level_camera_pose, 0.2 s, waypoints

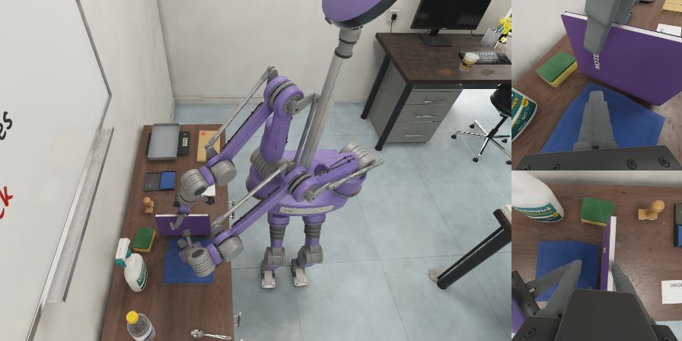R -231 1054 644, -34 94 0, -1 0 100, 49. L -222 1140 592, -45 64 62, 81 0 59, 0. Camera 1224, 5 76 65, 100 -6 0
R442764411466594500499500600049 L445785398455564562581500559000

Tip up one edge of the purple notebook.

R442762412466594499499500600049 L444785398454564562581501559000
